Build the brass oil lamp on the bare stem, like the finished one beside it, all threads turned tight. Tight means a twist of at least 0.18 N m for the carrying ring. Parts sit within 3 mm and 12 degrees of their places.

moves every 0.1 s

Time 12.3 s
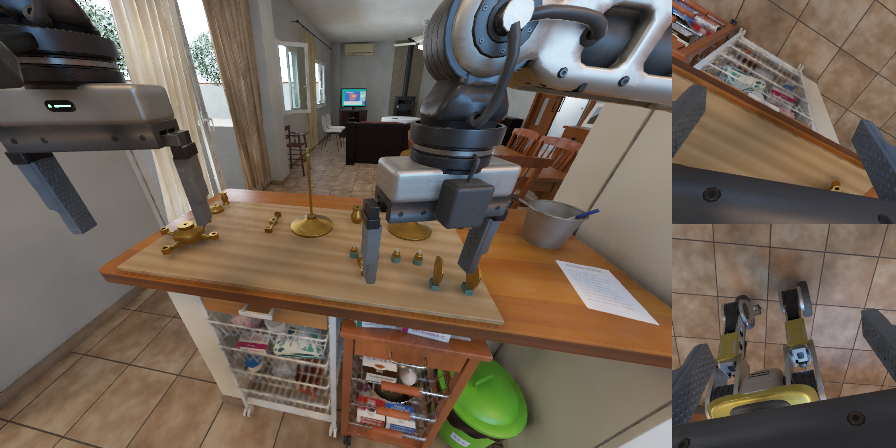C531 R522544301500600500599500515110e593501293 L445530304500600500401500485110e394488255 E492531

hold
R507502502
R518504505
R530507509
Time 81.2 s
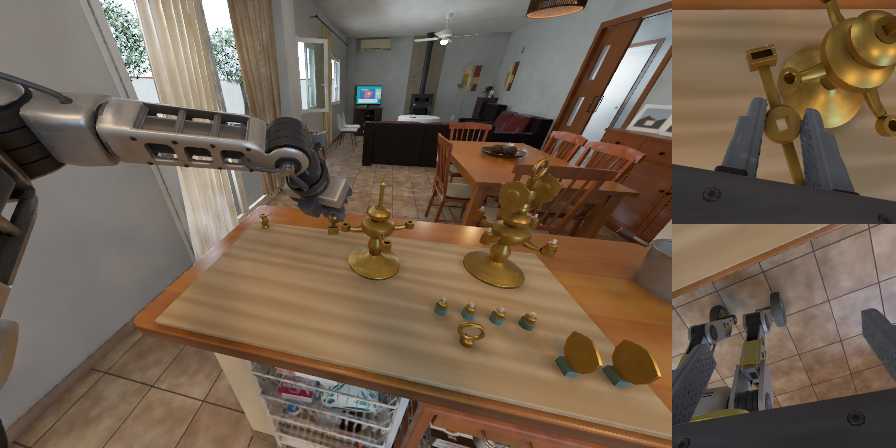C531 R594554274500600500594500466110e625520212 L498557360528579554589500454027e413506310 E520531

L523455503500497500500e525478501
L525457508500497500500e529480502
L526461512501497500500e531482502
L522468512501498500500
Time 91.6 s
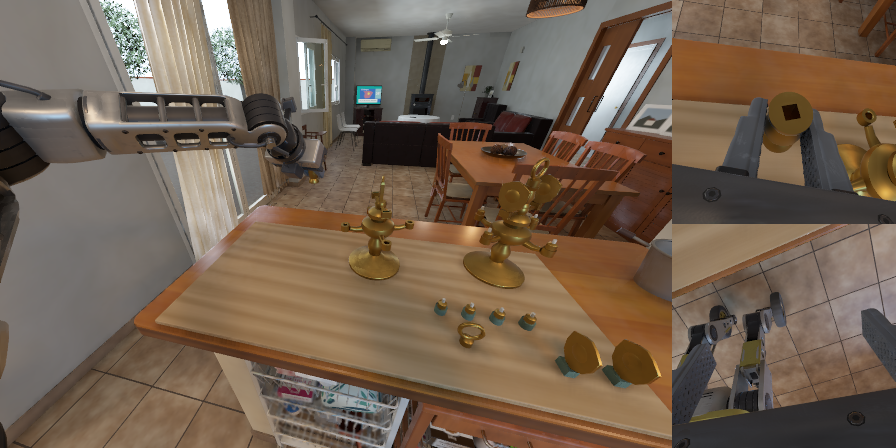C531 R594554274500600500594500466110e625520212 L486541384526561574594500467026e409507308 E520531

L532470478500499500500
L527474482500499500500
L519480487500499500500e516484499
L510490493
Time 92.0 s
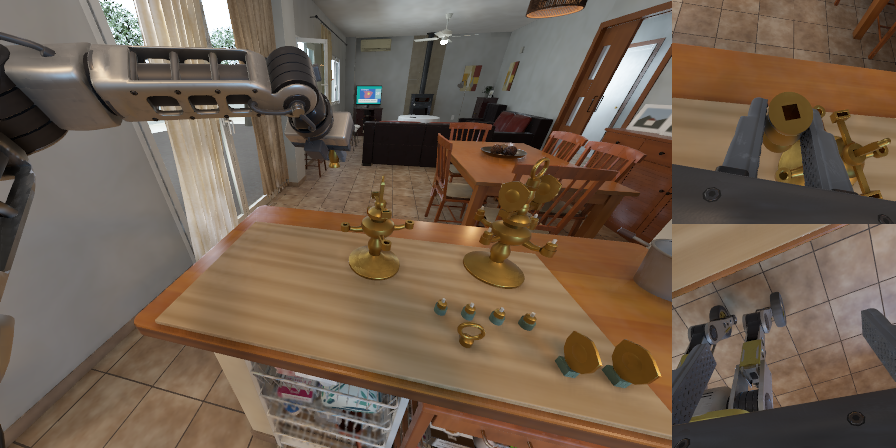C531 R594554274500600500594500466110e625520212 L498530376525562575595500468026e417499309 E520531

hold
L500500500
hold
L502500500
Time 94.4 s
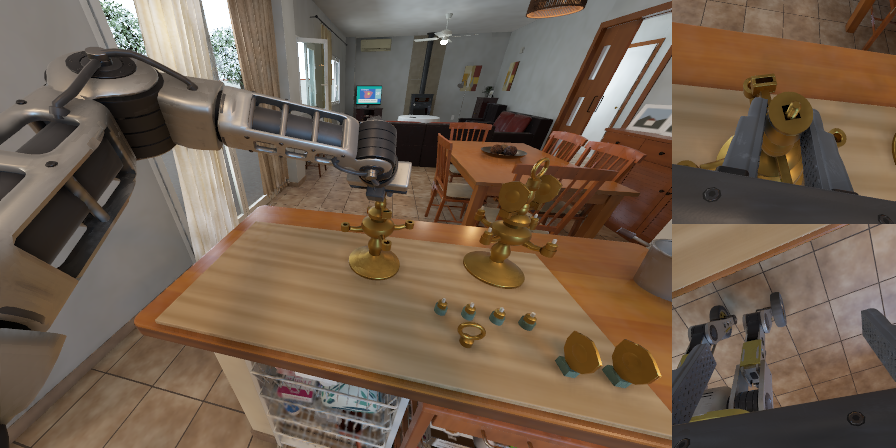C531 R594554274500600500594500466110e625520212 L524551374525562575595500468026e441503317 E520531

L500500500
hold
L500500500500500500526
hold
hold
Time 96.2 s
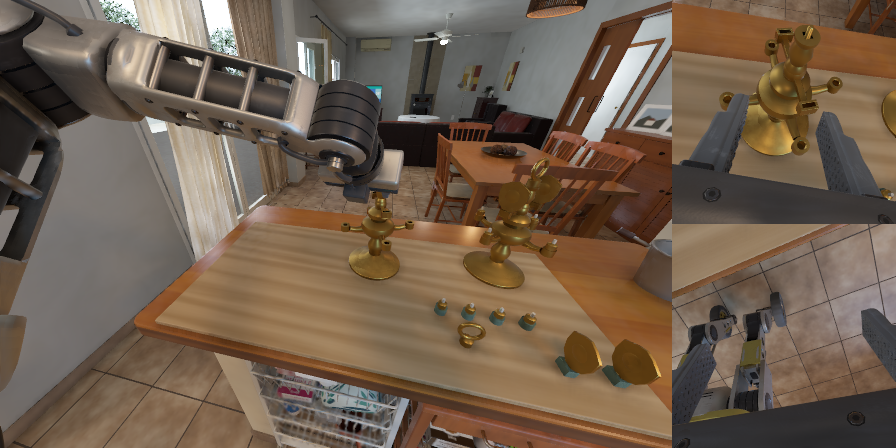C531 R594554274500600500594500466110e625520212 L513540350525561575595500468052e428494310 E520531

hold
B500500499
B500500493
B500500480
B500500466
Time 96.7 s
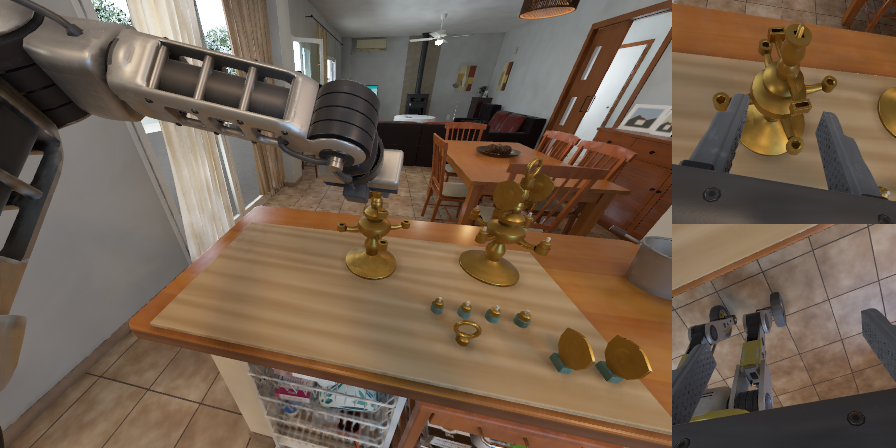C531 R594554274500600500594500466110e625520210 L513540350525562575595500468052e429494311 E520531

R501500499 L502500499 B500500453
B500500443
R501500499 B500500435
B500500430
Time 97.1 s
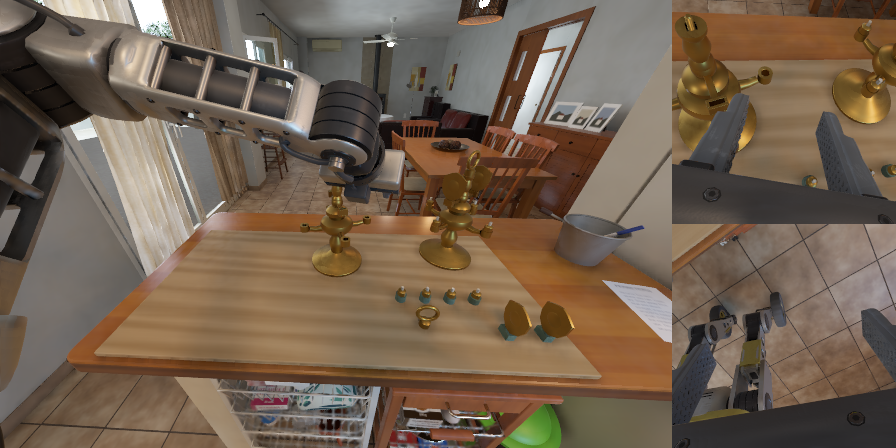C531 R595554273500600500594500466110e625520211 L513540350525562575595500468052e429494310 E520531

L501500500 B500500428
B500500429
L500500500 B500500432
B500500439
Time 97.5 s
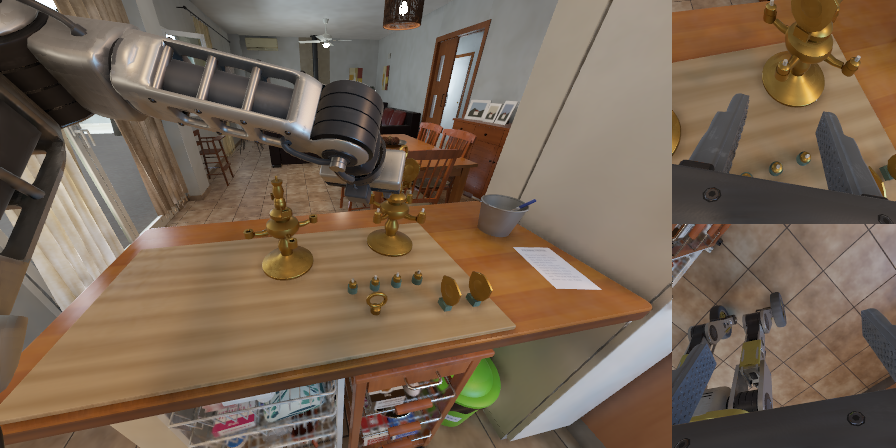C531 R595554273500600500594500466110e625520211 L514540350525562575595500468052e429494310 E520531

B500500449
L499500500 B500500460
B500500473
R499500501 L498500500 B500500487
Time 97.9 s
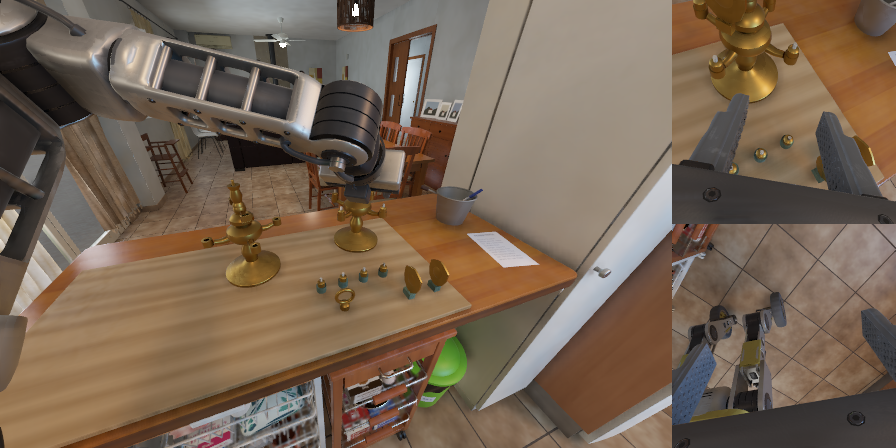C531 R595554273500600500594500466110e625520211 L514540350525562575595500468052e429494310 E520531

hold
R499500501
hold
hold
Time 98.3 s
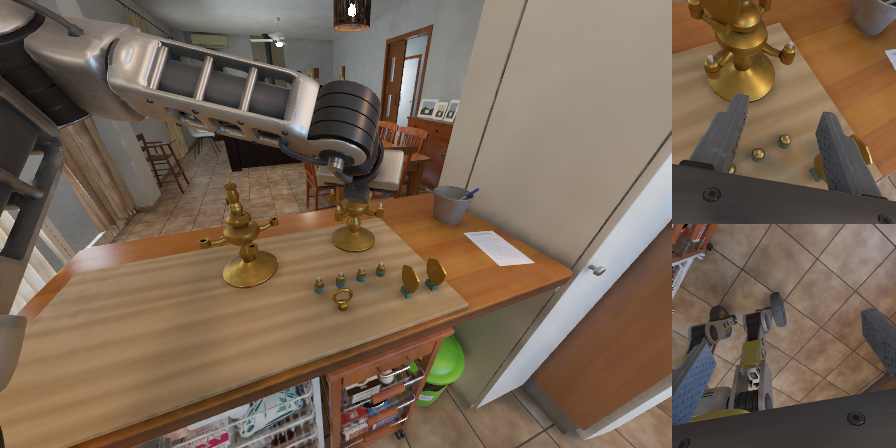C531 R594554274500600500594500466110e625520212 L513540350525562575595500468052e428494310 E520531

L501507502497496501500
L502514504493492502496
L504519505490490503500
L505521505489489503495
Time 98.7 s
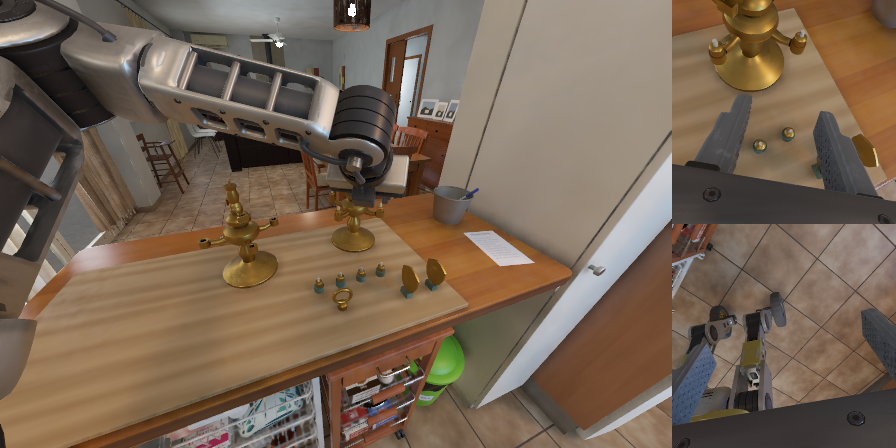C531 R594554274500600500594500466110e625520212 L514545352516569571598500478048e434494312 E520531

L504523505488487502500
L504524505487486501500
L505524505487487501500
L505523504487487501496
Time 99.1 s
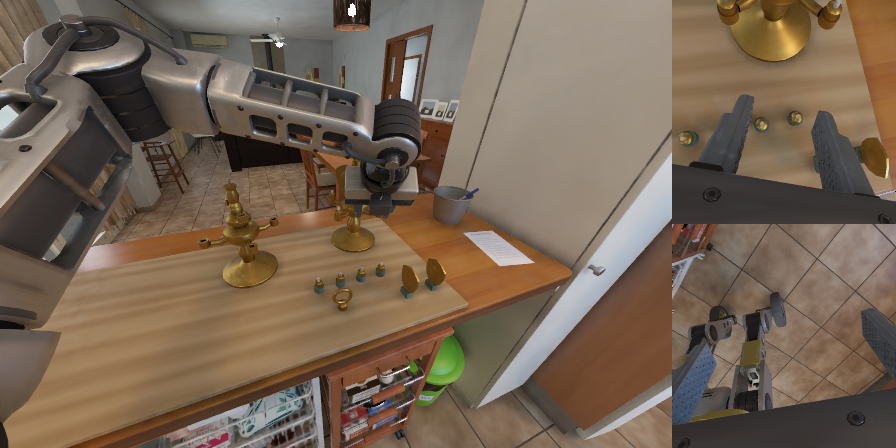C531 R594554274500600500594500466110e625520212 L516554354503580560600500495045e444499316 E520531

L506523504487487500500
L506523505487487499500
L506523505488487498500
L506523504488487497500
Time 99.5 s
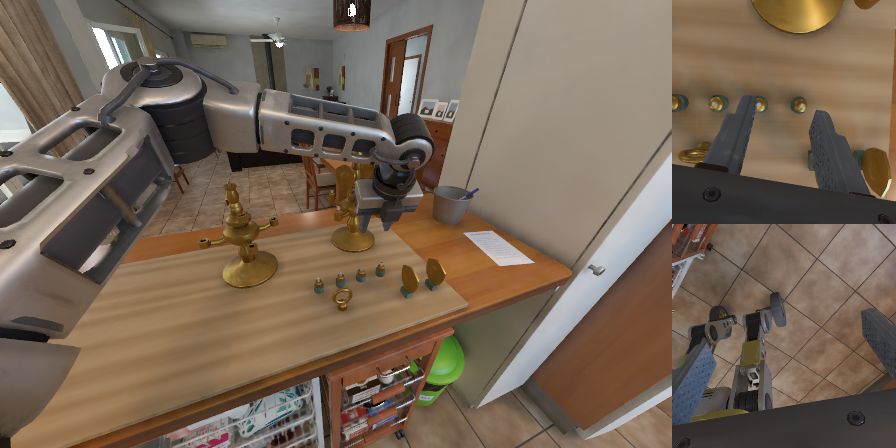C531 R594554274500600500594500466110e625520212 L518565356493591542599500516041e453505319 E520531

L507523504488487497500
L507523504488487496497
L507522504488487495500
L508522504488487495500
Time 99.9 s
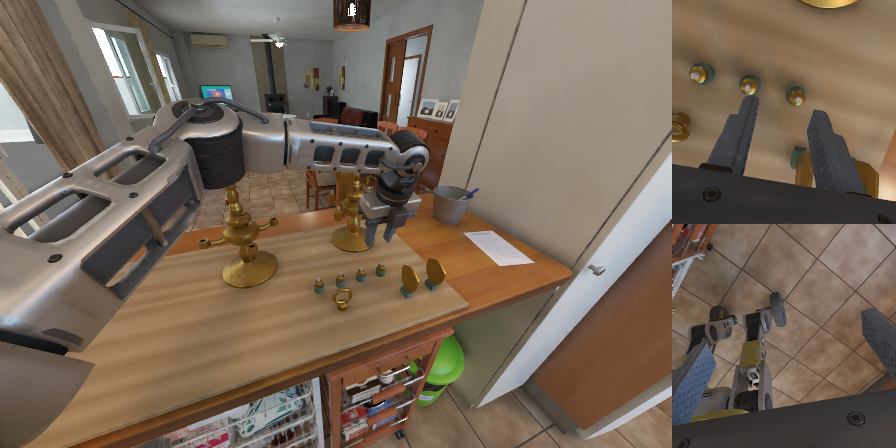C531 R594554274500600500594500466110e625520212 L522576358492598520593500538038e459514321 E520531

L508521504489487495500
L508520504490488495500
L507517504491490495500
L506513503493492495500
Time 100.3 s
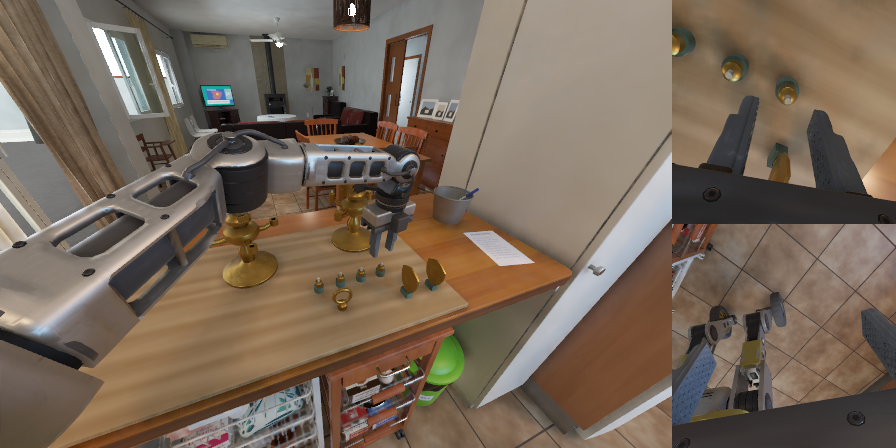C531 R594554274500600500594500466110e625520212 L525585360497600503584501554038e465523322 E520531

L503507502497495497500
hold
L500500500
hold
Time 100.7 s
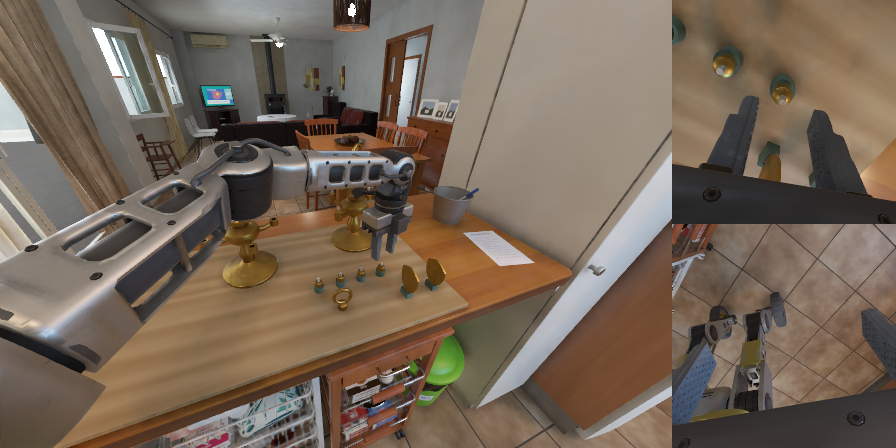C531 R594554274500600500594500466110e625520212 L526587360500600500582500557038e465525322 E520531

L500501500
L500507500
L499514499
L499518499
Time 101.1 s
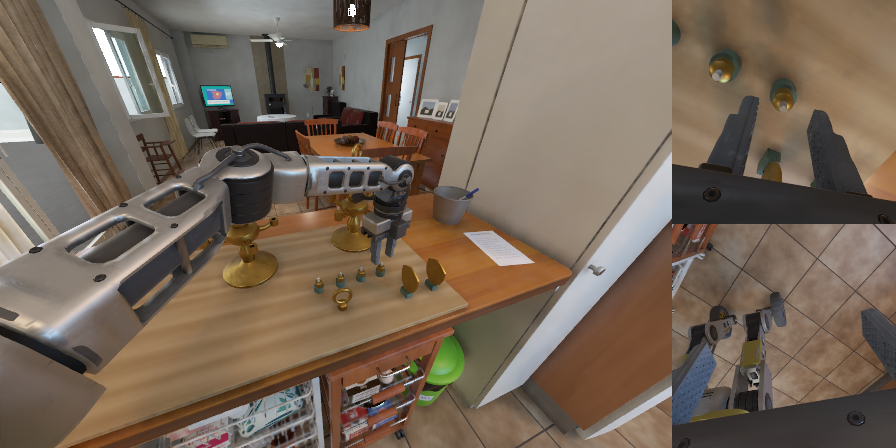C531 R594554274500600500594500466110e625520212 L526591360500600500582500557038e465526322 E520531

L500519500
L500517500
L500514500
L500507500
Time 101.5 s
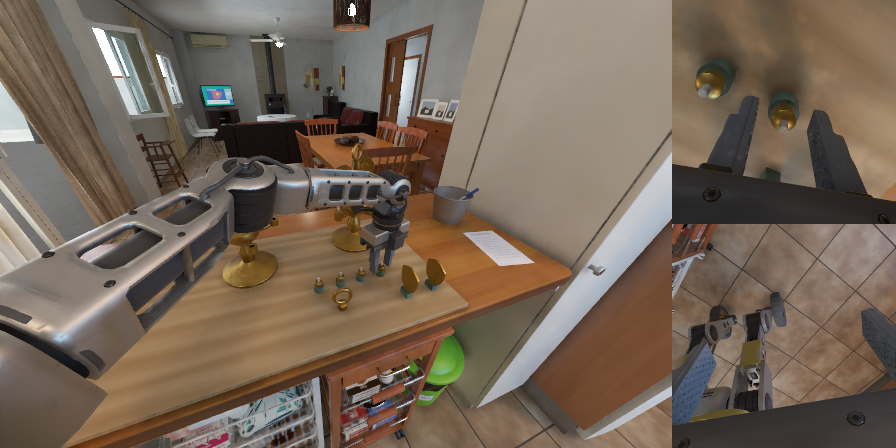C531 R594554274500600500594500466110e625520212 L526597360500600500582500557038e465530322 E520531

hold
hold
L500500500500500500462
hold
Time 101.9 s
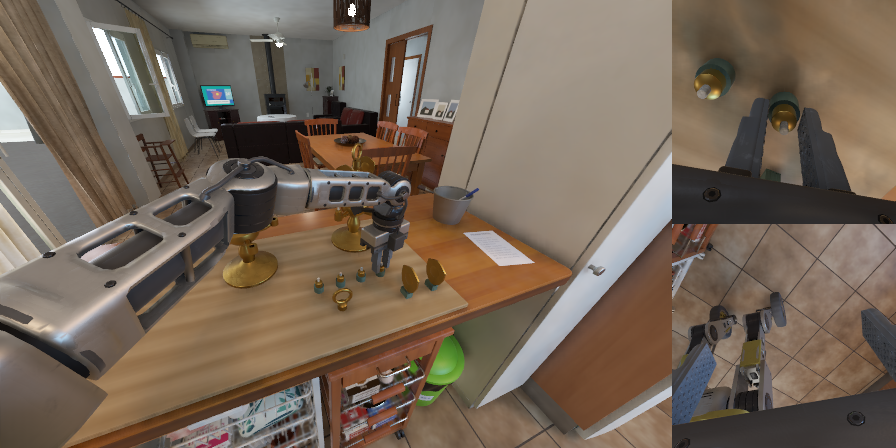C531 R594554274500600500594500466110e625520212 L526598360500600500582500557017e465530322 E520531

hold
hold
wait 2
L500489500
L499477500
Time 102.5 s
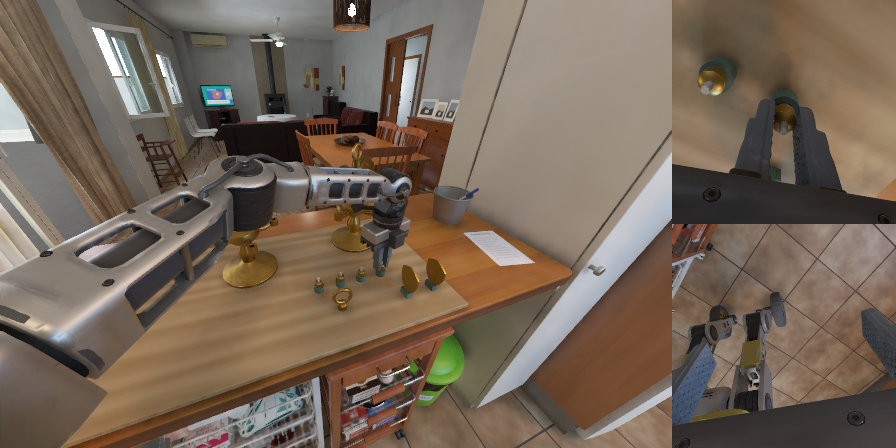C531 R594554274500600500594500466110e625520211 L526594360500600500582500557016e465529322 E520531

L494468502
L487465503e489479501
L478462506e480475500
L469461508e474478501
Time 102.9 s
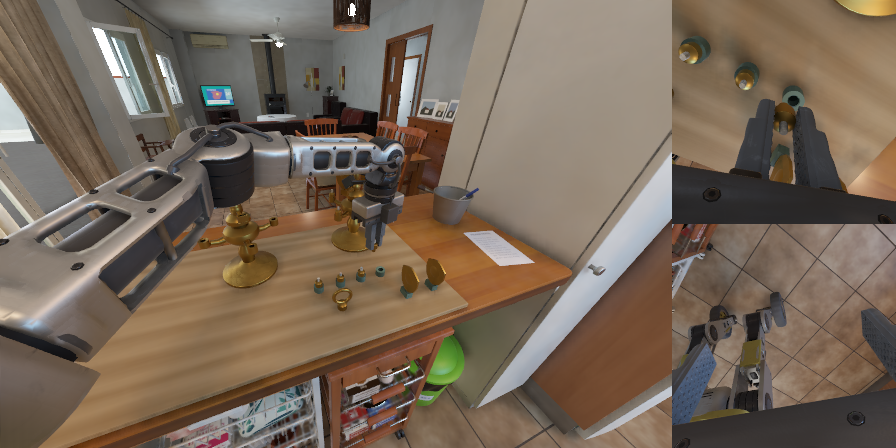C531 R594554274500600500594500466110e625520212 L520581361500600501582500557016e459520322 E520531

L465460509
L465461510
L465461510
L465461509
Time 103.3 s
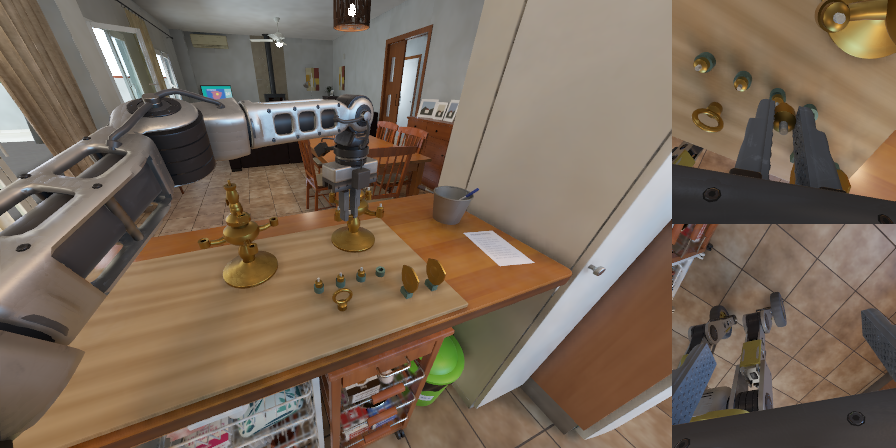C531 R594554274500600500594500466110e625520212 L503561366500600500582500557016e447512321 E520531

L464461509
L463463510
L460468511
L456474512
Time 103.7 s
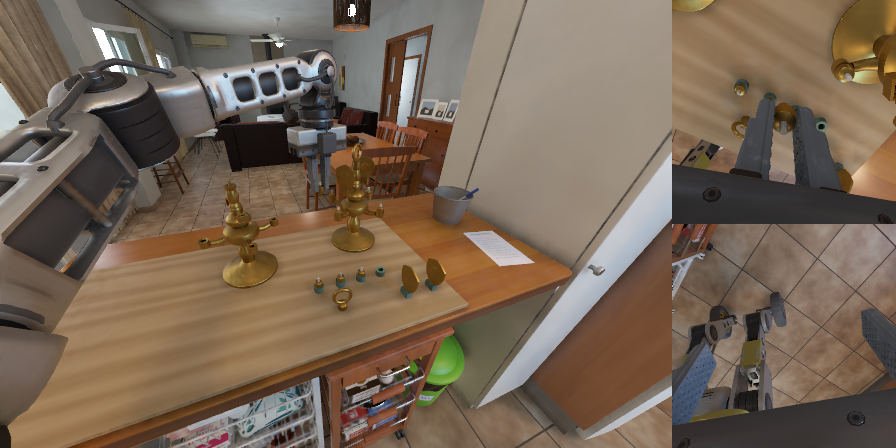C531 R594554274500600500594500466110e625520212 L488547369500600500582500557016e438506319 E520531

L452482513
L450491514
L449501514
L449509514
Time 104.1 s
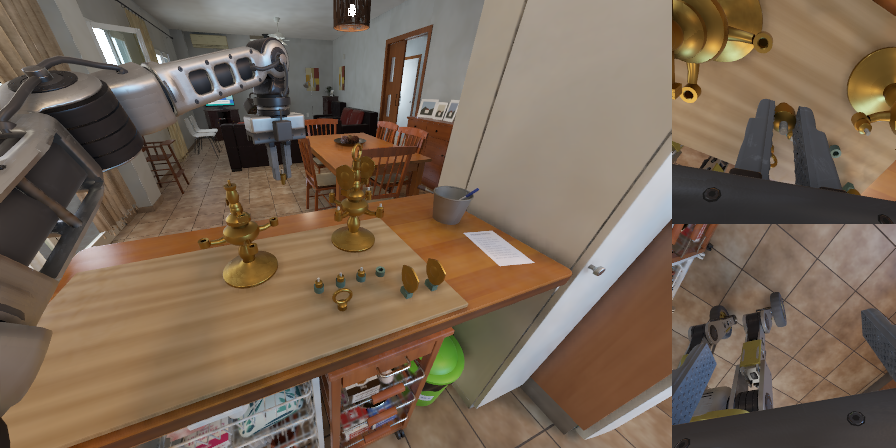C531 R594554274500600500594500466110e625520212 L463543376500600500582500557016e428506317 E520531

L451516513
L453520513
L454522513
L455522512
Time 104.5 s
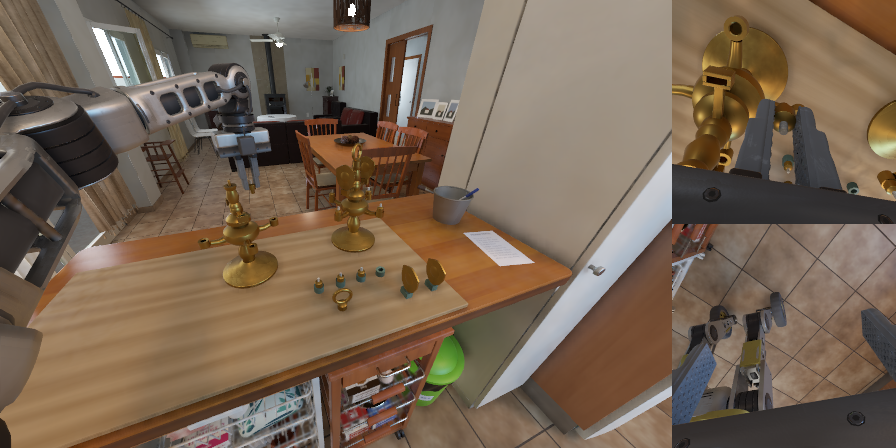C531 R594554274500600500594500466110e625520212 L442552381500600500582500557016e419512315 E520531

L462518510
L472513507
L486507504
hold
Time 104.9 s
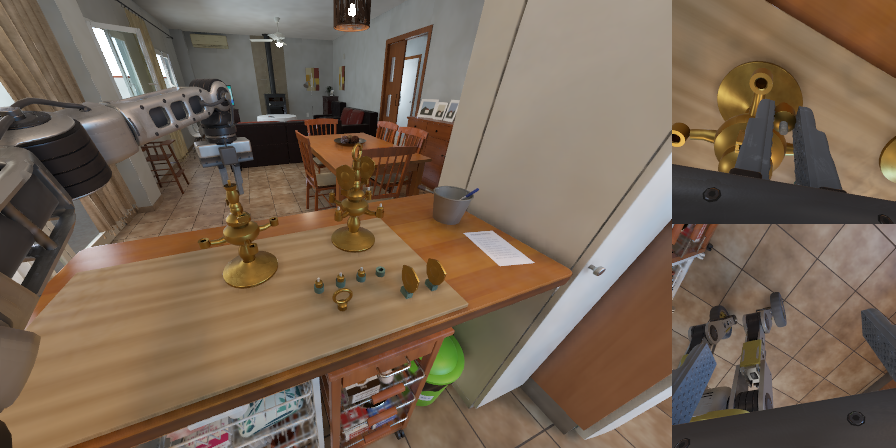C531 R594554274500600500594500466110e625520212 L432557384500600500582500557016e415515315 E520531

hold
hold
hold
L494508495e491499497
L488516491
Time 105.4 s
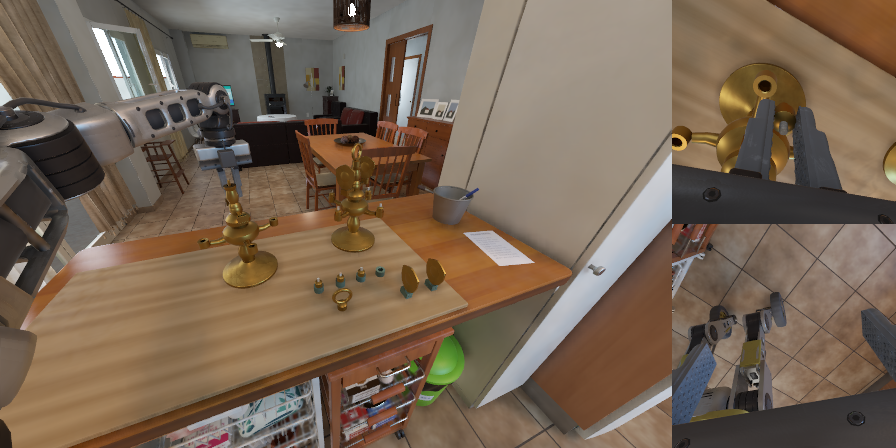C531 R594554274500600500594500466110e624520212 L430559382499600500582500557016e414515314 E520531

L488520492
L493520495
L497516498
L499511500
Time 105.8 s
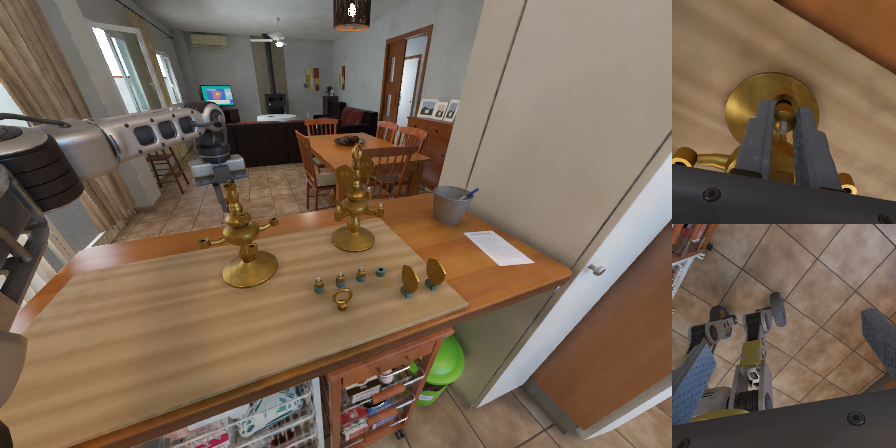C531 R594554274500600500594500466110e625520212 L428567381500600500582500557016e408518311 E520531

L500509500
L500508500
L500505500
hold
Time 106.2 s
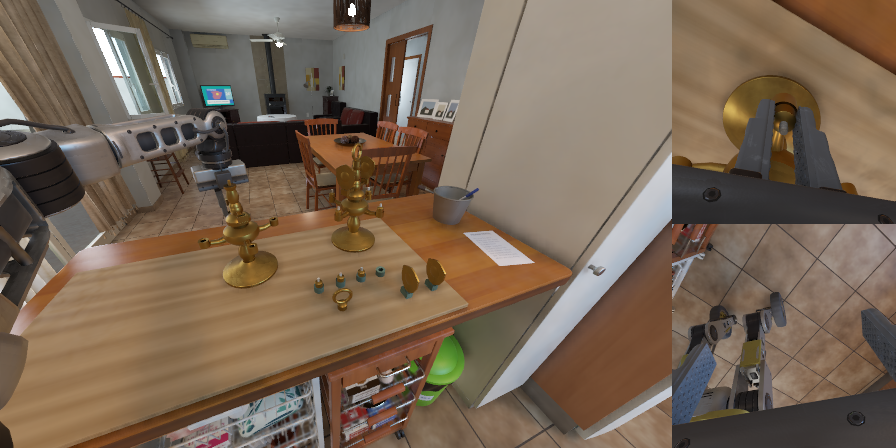C531 R594554274500600500594500466110e625520212 L428570381500600500582500557016e407519311 E520531

hold
L500500500499500500522
hold
hold
hold
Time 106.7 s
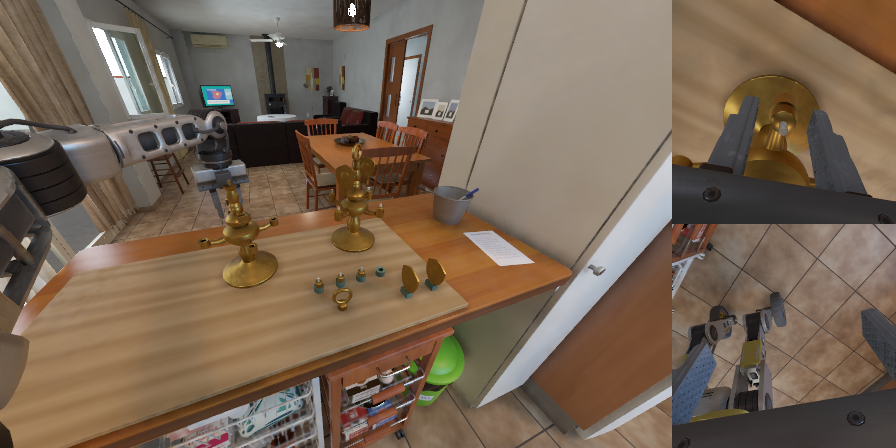C531 R594554274500600500594500466110e625520212 L428570381500600500582500557038e408519312 E520531

L500498500
L500487500501501500500
L501474500
L503462499501503501500
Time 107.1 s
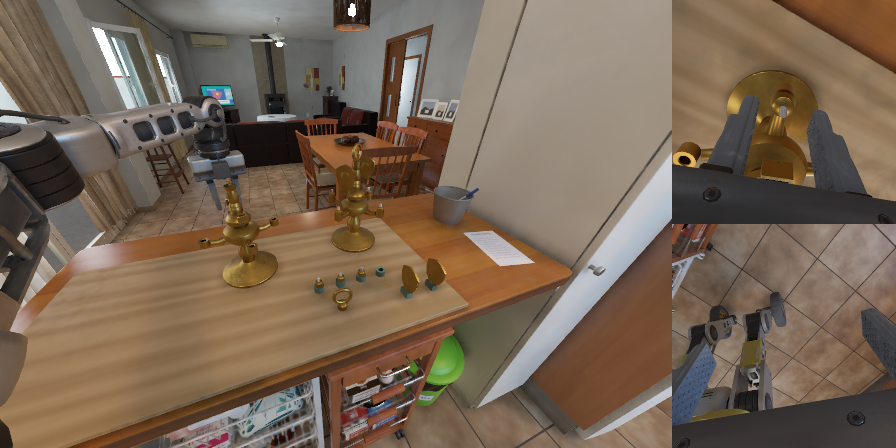C531 R594554274500600500594500466110e625520212 L428562381500600501583500556038e408517312 E520531

L505455498501505501500
L509452497502507501500
L513452496504510502500
L519457494505513503500
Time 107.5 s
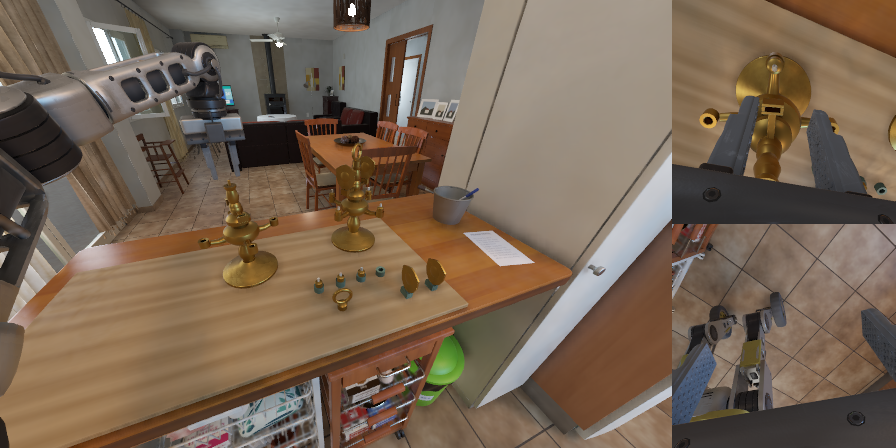C531 R594554274500600500594500466110e625520212 L433541379498600506589500545038e412509311 E520531

L525465492505515503500
L532480490506516502500
L537496488506516502500
L540512486505515501500e494500496
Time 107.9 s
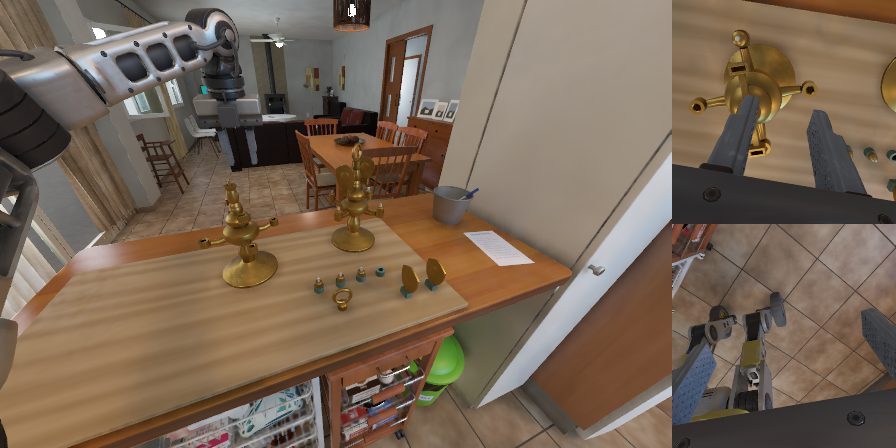C531 R594554274500600500594500466110e625520212 L448535375496599515598500522038e413505310 E520531

L541523486505514501500
L540530486505512500500
L539533487504511500500
L538533487504511500500
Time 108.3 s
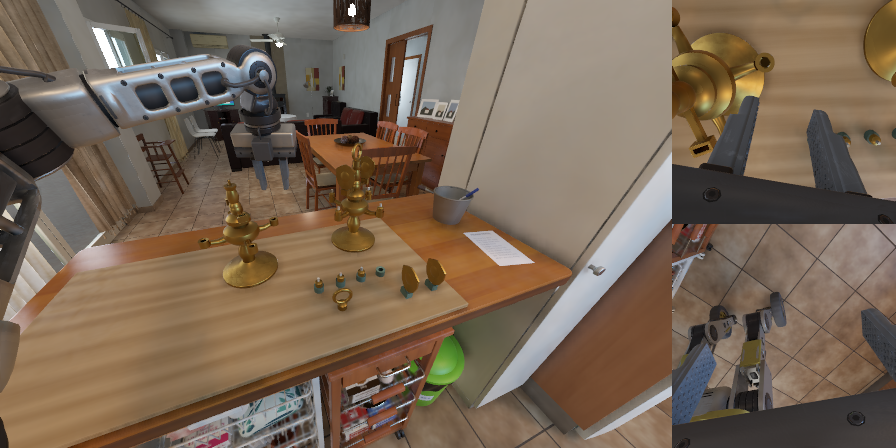C531 R594554274500600500594500466110e625520212 L465548369499597523600501504038e412508310 E520531

L539532486504512499500
L538532486504512499500
L538532487505511499500
L539532487505511499500
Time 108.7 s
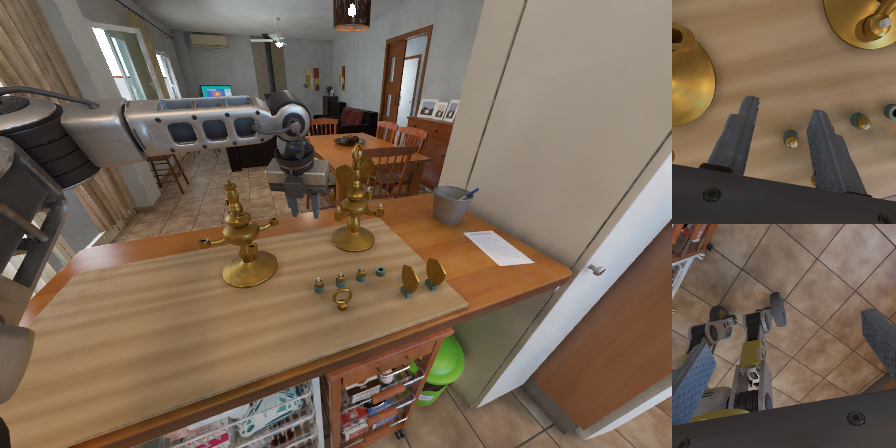C531 R594554274500600500594500466110e625520212 L482562363504595530599500486038e415512314 E520531

L539532486504511499500e517504509
L539532486504511499500
L539532486504512498500
L538532487504512498500
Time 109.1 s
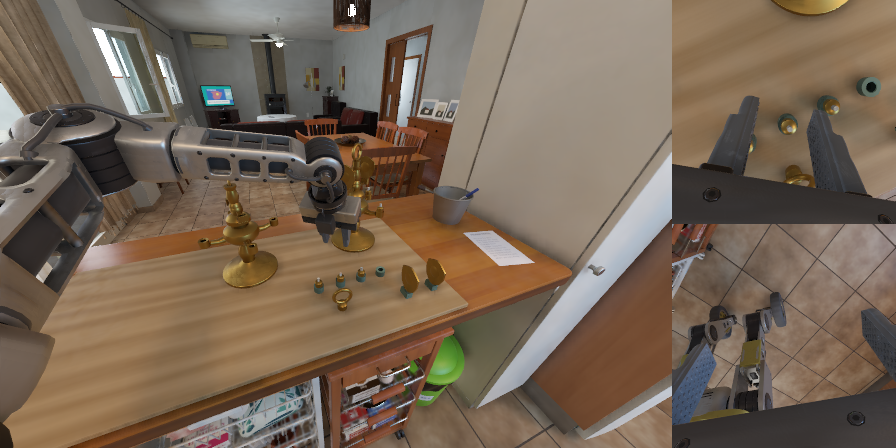C531 R594554274500600500594500466110e625520212 L500577357511593534595500469038e423515318 E520531

L536530487504511498500
L530524489503508498500
L522518492503506499500
L512509496502504499500
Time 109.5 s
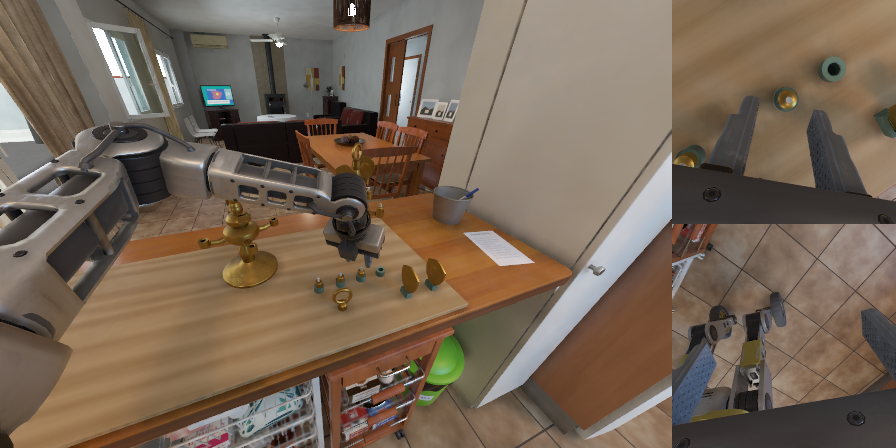C531 R594554274500600500594500466110e625520212 L511586352517591537591500458038e432519322 E520531

hold
L500500500
hold
L500501500
L501506503
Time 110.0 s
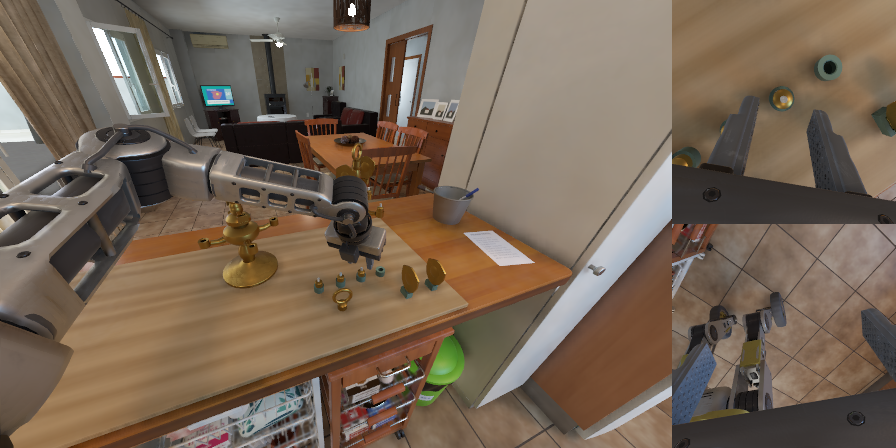C531 R594554274500600500594500466110e625520212 L512587352518591537590500457038e433520322 E520531

L502513505
L503517506
L503517506
L503515506e508505502
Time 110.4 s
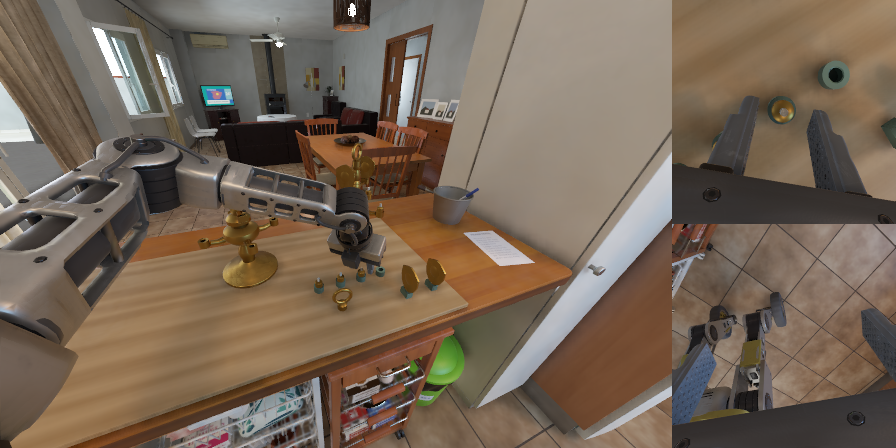C531 R594554274500600500594500466110e625520212 L513593355518591537591500458038e435524323 E520531

L502512505
L501506503
L500502501
hold
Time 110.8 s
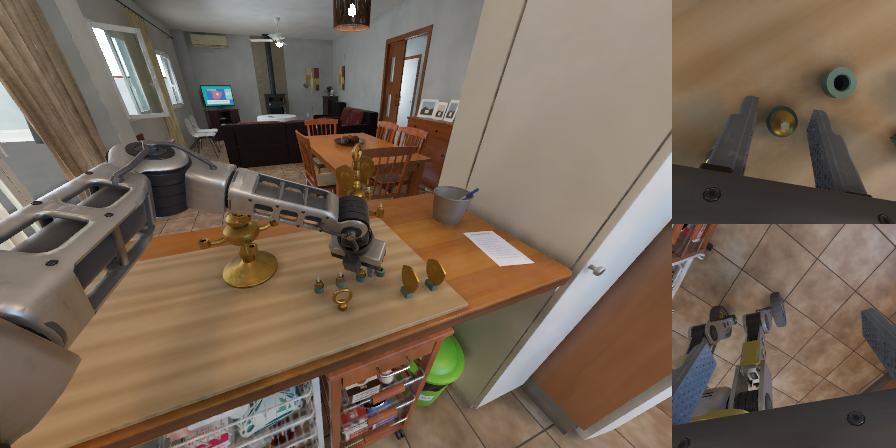C531 R594554274500600500594500466110e625520212 L514597356518591537591500458038e436525323 E520531

L500500500500500500462
hold
hold
hold
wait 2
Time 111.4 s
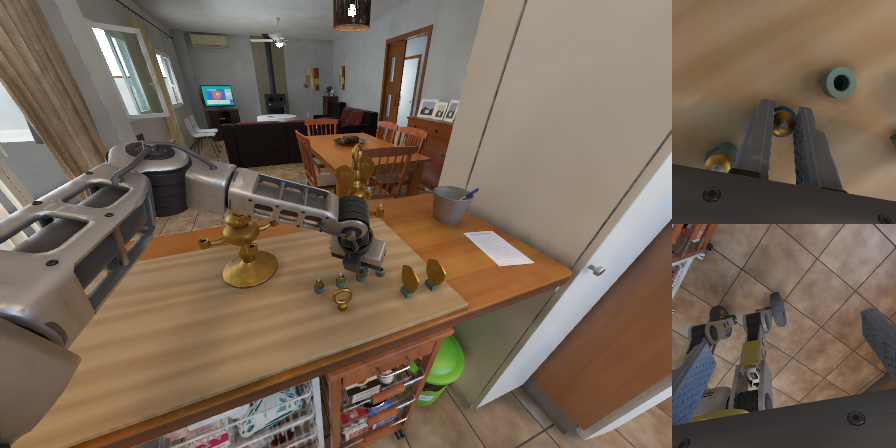C531 R594554274500600500594500466110e625520212 L514597356518591537591500458016e436525323 E520531

L500489500
L499477499
L491471494
L480472487
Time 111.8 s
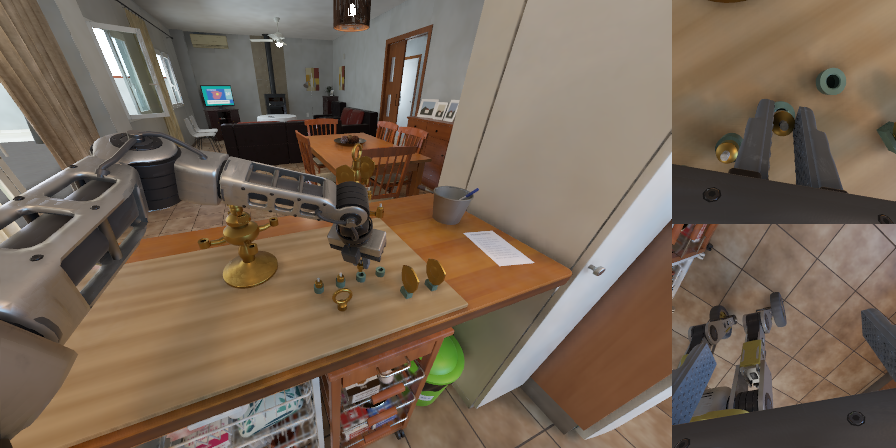C531 R594554274500600500594500466110e625520212 L512589355518591537591500458016e433521322 E520531

L468477480
L459482475
L455484474e454493480
L454485475e454495476
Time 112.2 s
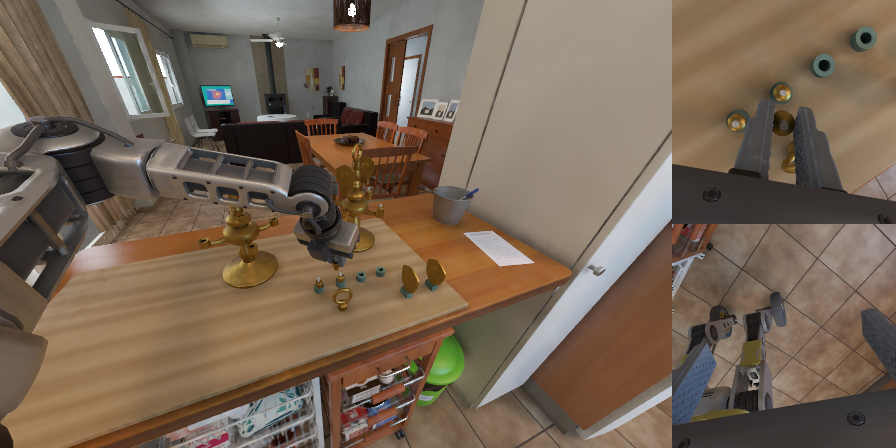C531 R594554274500600500594500466110e625520212 L496579345518591537590499457016e415517315 E520531

L453486478499500501500
L451486481
L449486486
L448486492
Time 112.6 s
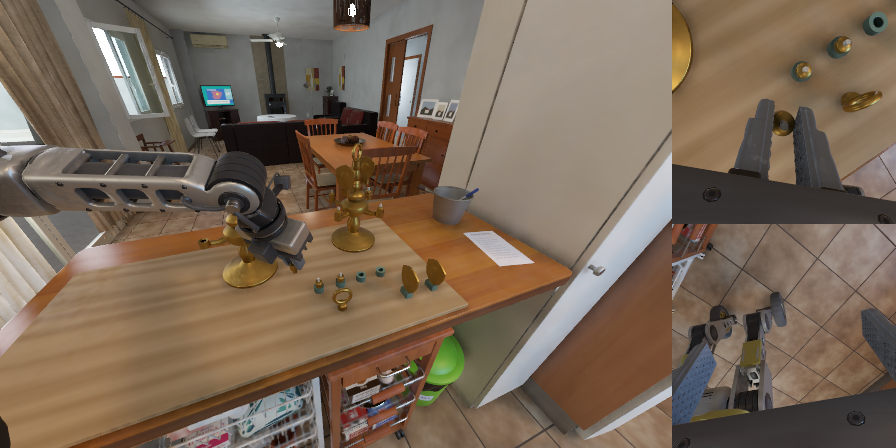C531 R594554274500600500594500466110e625520212 L474573336518591537590500457016e394520301 E520531

L447486498
L446488503
L447489508
L447489513
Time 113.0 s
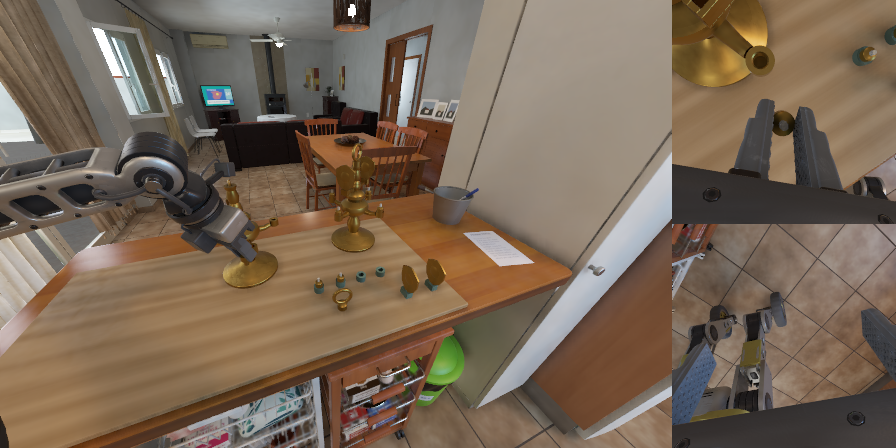C531 R594554274500600500594500466110e625520212 L454568336518591537590500457016e380531282 E520531

L448490515
L451490515
L459492513e496513485
L469494510
